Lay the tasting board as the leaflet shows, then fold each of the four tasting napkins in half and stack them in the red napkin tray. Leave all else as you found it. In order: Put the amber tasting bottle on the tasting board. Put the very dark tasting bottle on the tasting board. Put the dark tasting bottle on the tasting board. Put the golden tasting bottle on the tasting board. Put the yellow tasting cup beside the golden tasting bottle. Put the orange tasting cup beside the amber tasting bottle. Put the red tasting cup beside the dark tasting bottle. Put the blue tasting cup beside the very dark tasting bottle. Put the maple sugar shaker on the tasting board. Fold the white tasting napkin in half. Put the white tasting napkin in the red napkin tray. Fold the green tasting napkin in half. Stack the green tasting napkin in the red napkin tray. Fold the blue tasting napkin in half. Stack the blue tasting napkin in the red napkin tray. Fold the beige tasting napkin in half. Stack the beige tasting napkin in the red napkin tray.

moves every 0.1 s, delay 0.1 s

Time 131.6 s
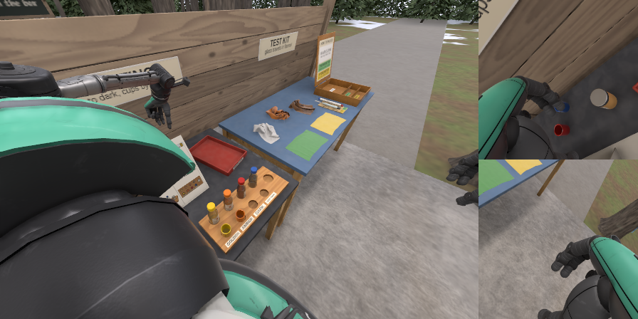C545 R614573300500600500560500580051t515514624i524579625m506579626r490540566l479539559e612544198 L413602405500598479578487439054t515488625i524419626m506418626r490460566l478461560e405534322 E545545

L450505479500482499500
L451505479500482499500
L453506479499483499500
L456506480499484499500
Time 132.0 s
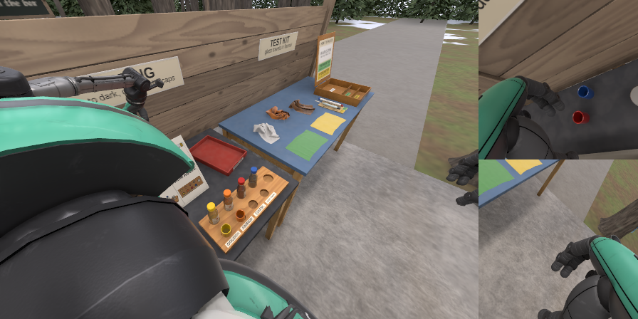C545 R614573300500600500560500580051t515514624i524579625m506579626r490540566l479539559e612544198 L392604397508598480591485462054t515488625i524419626m506418626r490460566l478461560e400532315 E545545

L459507481500484499500
L464508483500486499500
L468508486500487500500
L474508490500489500500
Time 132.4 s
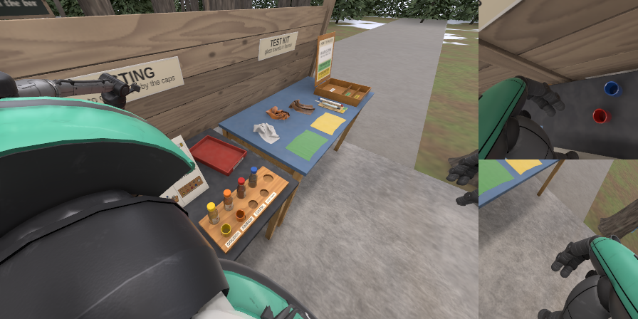C545 R614573300500600500560500580051t515514624i524579625m506579626r490540566l479539559e612544198 L376607389514597482597483483054t515488625i524419626m506418626r490460566l478461560e398531311 E545545

L479510493500491500500
L485517495500493500500
L489525497500494500500
L492537499500495500500
